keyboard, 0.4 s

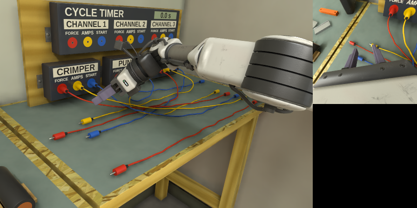R -135 270 680, -76 65 6, 8 0 100, 42. Base. Camera 378, 4 38 93, 100 -9 0

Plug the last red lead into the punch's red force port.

> d30 r1 s65 q16
